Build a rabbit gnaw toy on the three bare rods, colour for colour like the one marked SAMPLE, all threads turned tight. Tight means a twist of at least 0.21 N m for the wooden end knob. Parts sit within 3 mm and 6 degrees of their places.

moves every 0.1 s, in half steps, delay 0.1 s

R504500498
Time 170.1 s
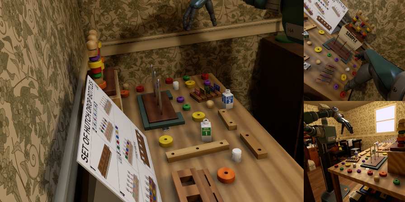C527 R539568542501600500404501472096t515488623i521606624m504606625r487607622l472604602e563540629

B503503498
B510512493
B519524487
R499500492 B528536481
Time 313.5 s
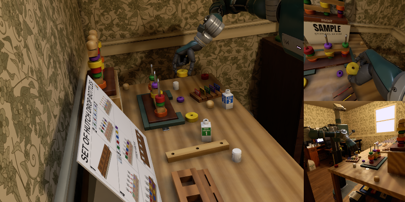C527 R517611532482591464411500545026t515517624i515575625m507543565r490541558l479540553e573561616

R454428379500510500500t501512498m500501499r499501499l500501499e384476384
R447434388
R442444402
R448460428m500501499r500502499
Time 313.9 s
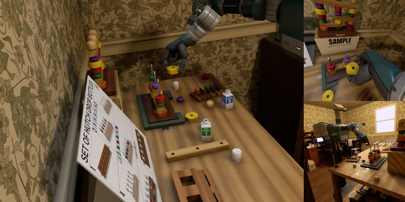C527 R506597507479592466415500552027t515518624i515575625m507544564r490542556l478541551e548557593

R462476453
R482490477
hold
R501500498
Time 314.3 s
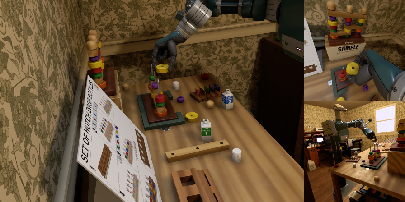C527 R497592497479592466415500552027t515518624i515575625m507545563r490543556l478541551e541554582

hold
R501500496
R492504480
R484506464
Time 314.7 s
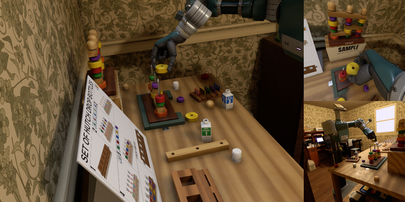C527 R497592496479591465414500552027t515518624i515575625m507545563r490543556l478541551e540555581

R479508460e484500464
R483508466e488500472
R491508481e490500486
R500512493
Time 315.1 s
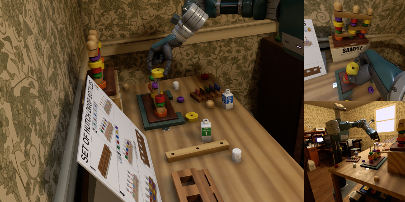C527 R492594489479592466414500552027t515518624i515575625m507545563r490543556l478541551e538555574

R503512500
R503524500
R501542498
R501558498
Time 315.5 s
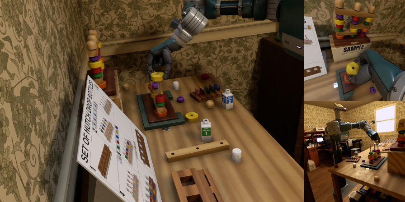C527 R492597489479591465414500552027t515518624i515575625m507545563r490543556l478541551e538556575

R501566498
R501564498e502528501
R504548498
R504526498
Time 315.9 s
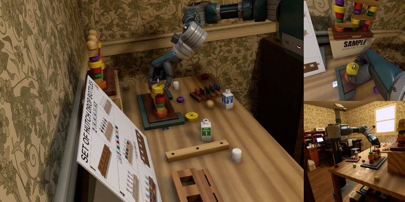C527 R492609489479591465414500552027t515517624i515574625m507545563r490543556l478541551e538563574

R501508498
R501502498
hold
hold
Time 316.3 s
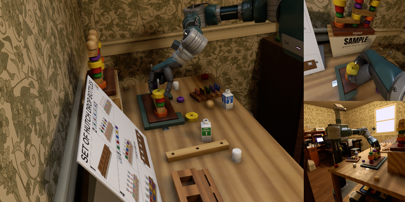C527 R492613489479591465414500552027t515517624i515574625m507545563r490543556l478541551e538564574

R503502500t501506499i501494499
Rt500499500i500499500
Ri500501500
R504496498t500499500i500502500
R513486509500498500500t500498500i500502500
R525472523500492500500t500497500i500503500
R552460545502478501500t500493500i500508500m500499504r500498504l500499502
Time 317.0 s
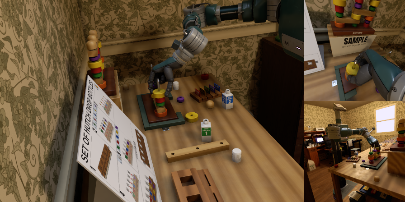C527 R493612490479591465414500551031t515515624i515577625m507545563r490543556l478541551e538564575

R576456559502462501500m500499506r500499503l500498505e553472604
R593464576500446500500m500500506r500498507l500499504e585474632
R596476586500436500500i500502500m500500506r500499504e618482651
R587490595501430498500m500500505r500500504l501500502
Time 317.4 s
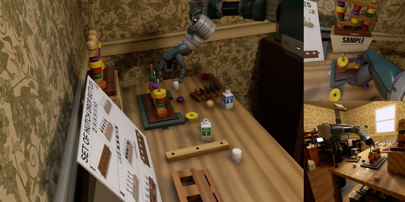C527 R507605501488592462405500530041t515509624i515584625m507544568r490542560l478540555e549559594

R575502598501428498500m500499504r500500502
R558508591500432500500r500500502l500500502
R545508581500438500500r500500502l500500502
R535510574500442500500r500500502
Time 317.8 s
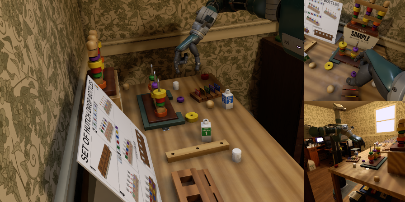C527 R523604520507592461402500482041t515508624i515585625m507543574r490541564l478540557e579557619

R531514574498444499500r500499501
R530516575498446499500r500499501
R531518577500444500500l501499501
R534524583500438500500
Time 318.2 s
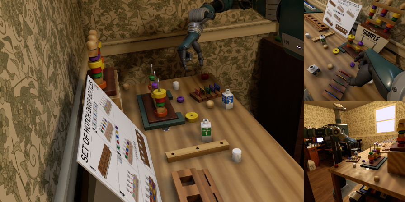C527 R531607536522591466416500446041t515508624i515585625m507543574r490540566l478540559e596557626

R537530593500432500500
R540538602500428500500
R543546608500428500500
R545556606500434500500
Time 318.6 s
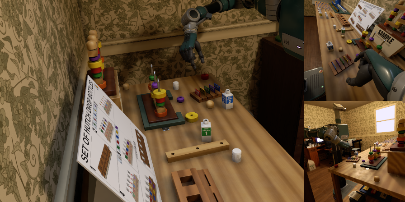C527 R540614558535591480453499412041t515508624i515585625m507543574r490540566l479539560e602556627

R542560596503444500500
R532556572503460500500
R521548542503474500500
R512532518503486500500
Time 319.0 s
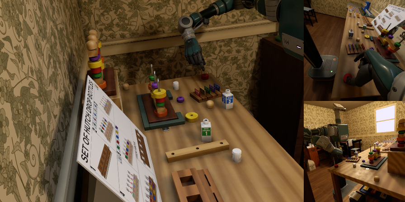C527 R547624575539592492483499401041t515508624i515585625m507543574r490540566l479539560e602557627

hold
hold
hold
hold
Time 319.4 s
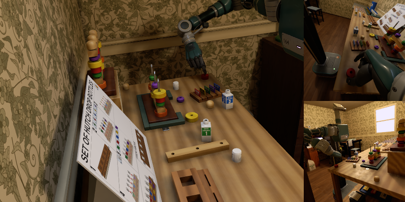C527 R548628577540591495489500401041t515508624i515585625m507543574r490540566l479539560e601557627

R502506501t500502500i500498500
R502512501t500505500i500495500
R503522500t500505500i500495500
R502530497t500504500i500495500
R501536498t500504500i500495500
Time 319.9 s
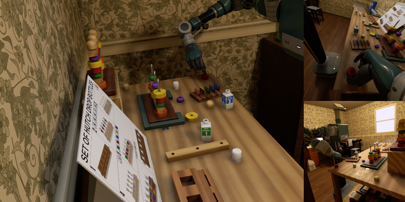C527 R548630578540591495489500401036t515512624i515581625m507543574r490540566l479539560e600558626

R501534498i500495500
R501524498500500500500t500504500i500495500
R503512500t500504500i500495500
R503504500t500504500i500495500
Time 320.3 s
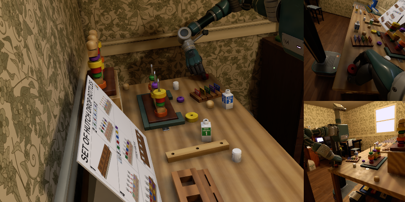C527 R548637578541591495489500401027t515516624i515574625m507543574r490540566l479539560e597559626

Rt500504500i500495500
R502500497t500504500i500495500
Rt500504500i500495500
Rt500501500i500499500
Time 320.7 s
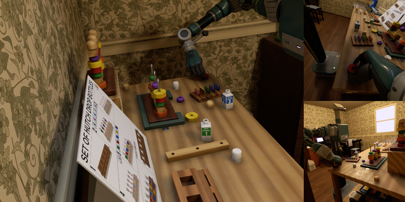C527 R548638578540591495489500401021t515520624i515569626m507543574r490540566l479539560e597559626

Rt500505499i501495498r500500499l500500499
R501498498t500509498i501491497m500500497r500500497l500500497
R501488498t500511498i501489497l501500497
R501474496i501490498m500500497r500500497
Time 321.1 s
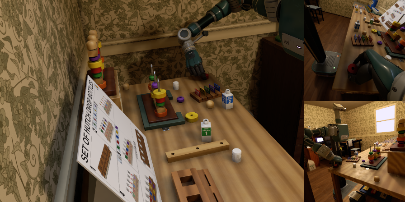C527 R548638578541591495489500401019t515521624i515568625m507543572r490540564l479539558e597559626

R494456488t501511498m500500497r500500497l501501497
R485444477500502500500m500500497r500500497
R468436459500506500500m500500497r500500497l500500498
R453436442500510500500m500500497r500500497l500500498
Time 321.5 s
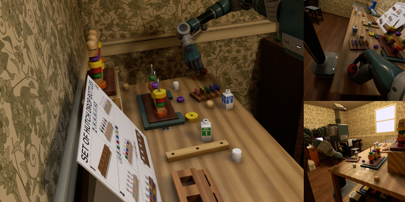C527 R545629575540591495488500401019t515522624i515568625m507543568r490540561l479540554e598558626

R437440423500516500500
R425444412500520500500m500500497r500501497l500501498
R420444408500524500500
R419442407500526500500
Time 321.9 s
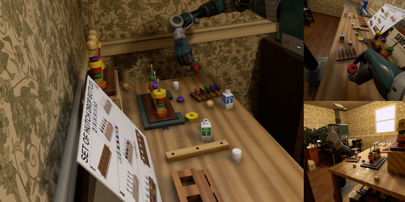C527 R531617559540591491477500403019t515522624i515568625m507543565r490540558l479540552e588559623

R420440408499528502500m500501499r499501499l500501499
R419438410499528502500
R420438413499528502500
R418440412499528502500m500501499r500502499l500501500
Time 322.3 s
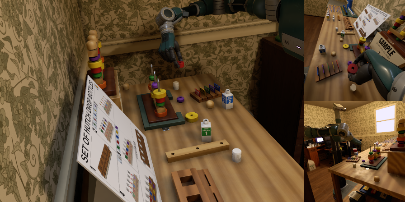C527 R511604539537591482457500410020t515522624i515568625m507544563r490541557l478541551e570559614

R415444409499526502500
R414452411500522500500
R416462415500516500500
R424472424499512502500
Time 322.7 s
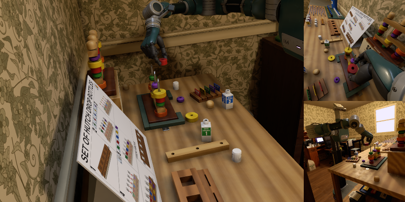C527 R495595524534591477444500417020t515522624i515568625m507545563r490543556l478542551e558558605

R442482441
R461492462
R483498483
R497498493
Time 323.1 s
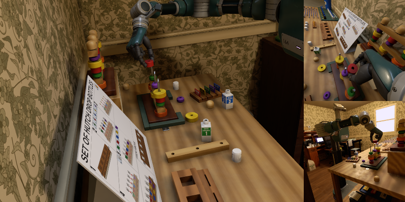C527 R483592513533591475441500419020t515522624i515568625m507545563r490543556l478542551e547557591

Re501448498
hold
R500496500502502501500
hold
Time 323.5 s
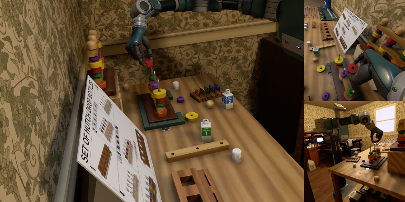C527 R483591513533591475441499419020t515522624i515568625m507545563r490543556l478542551e547550592

hold
R515504489
R528508481
R532510476
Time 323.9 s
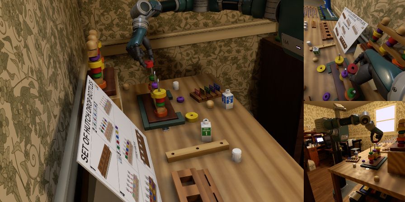C527 R484592512533591476441500419020t515522624i515568625m507545563r490543556l478542551e547550592

R526508481
R515510489
R508512496
R504516498
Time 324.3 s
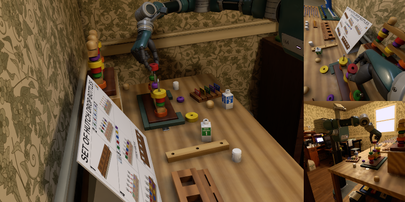C527 R488595509533591476441500419020t515522624i515568625m507545563r490543556l478542551e548551593

R502524497
R501548498e498520499
R501568498e498528499
R501558498e497524498
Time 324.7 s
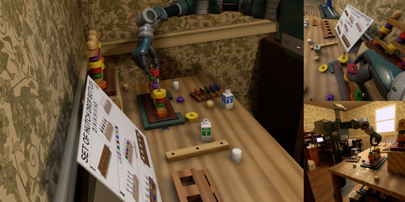C527 R488602509533591476441500419020t516522624i515568625m507545563r490543556l478542551e548553593

R501532498e498516499
Re498506499
R503504500
hold
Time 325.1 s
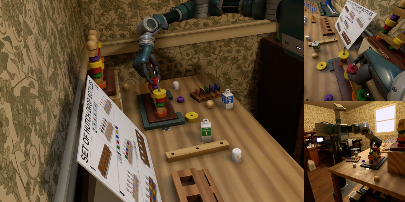C527 R488608509533591476441500419020t516521624i515567625m507545563r490543556l478542551e548556593

hold
Rt500508499i501493499
Rt500503500i500497500
Rt500499500i500501500
R501498498t500499500
R498482503t500498500i500502500
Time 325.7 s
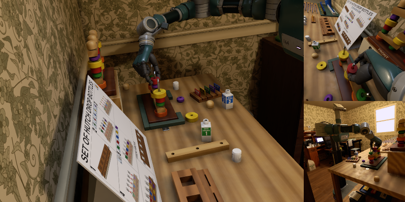C527 R488608509533591476441500419022t516520624i515569625m507545563r490543556l478542551e548556593

R497462505t500498500i500502500
R518448503t500494500i500507500m500499502r500499501l500499501
R546448498t499495500i500508500m500499505r500499502l500500503
R579472507500506500500i500507500m500500506r500498506l500499504e543480553
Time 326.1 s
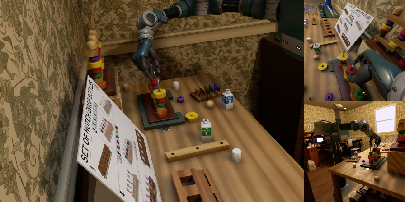C527 R489601510533591476441500419028t516516624i515574625m507544564r490542557l478542552e549554594

R595506522500516500500m500500506r500499504l501498506e561486569
R598554541500528500500m499500506r500497504
R586588552500534500500m499499505r500498503l500500502
R555606550500528500500r500499503l500500502
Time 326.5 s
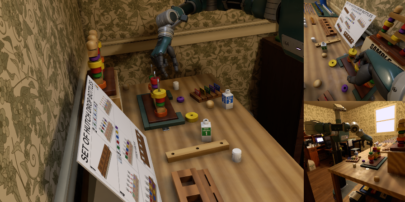C527 R507606515529592472430500428032t516514624i515579625m506544572r490539562l479540558e561552607

R529612538500518500500
R509594521501510498500e511524508
R502566511r500501501l501499501e500514500
R500530503r500501501
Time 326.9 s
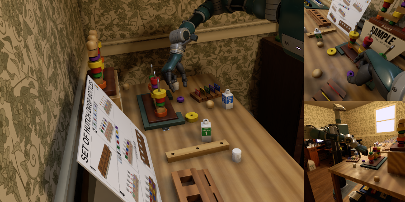C527 R513625522526591468422500437032t516514624i515579625m506543574r490539565l478540559e569558614

Rr500501501
R503498500
hold
R502502497t500503500i500497500
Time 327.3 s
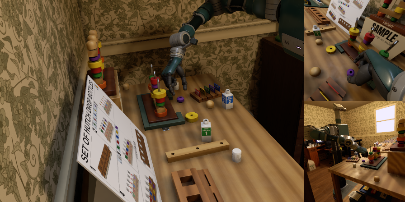C527 R513628523525591468422500437032t516514624i515579625m506543574r490540566l479539560e569558613

R504518498t500505500i500495500
R506536499i500495500
R506544499t500504500i500495500
R504538498t499504500i499495500
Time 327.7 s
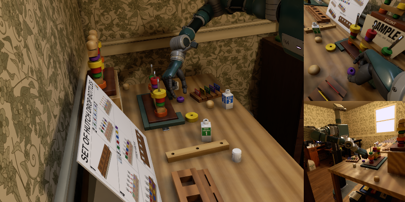C527 R513633523526591469422500437026t516518624i515574625m506543574r490540566l479539560e568560613

R502526497t499504500i499495500
R502514497t500504500i500495500
Rt500504500i500494500
Rt500504500i500494500
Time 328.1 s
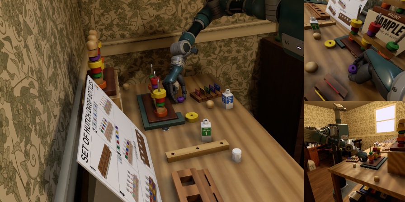C527 R513638523526591468422500437018t515523624i515569626m506543574r490540566l479539560e567562612

Rt500501500i500498500
Rt500505499i501494498l500500499
Rt501509498i502490497m500500497r500500497l500500497
Rt501512497i502488497l501500497
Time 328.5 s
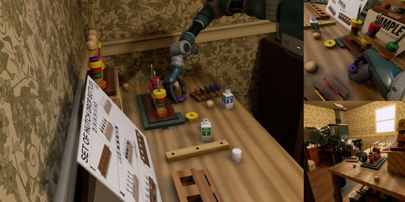C527 R513638523525591468422500437017t515524625i515567625m506543574r490540566l479539559e567562612

Ri501490497m500500497r500500497
Rt501512497i501489497m500500497r500500497l501501497
Rm500500497
R504500498m500500497r500500497l500500498
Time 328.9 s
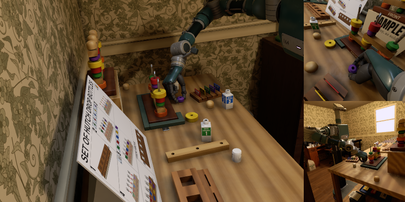C527 R513638523525591468422500437015t515525624i515566625m506543569r490540561l479540556e567562612

Rm500500497r500500497l500500498
hold
Rm500500497r500501498l500501498
hold
R502492497
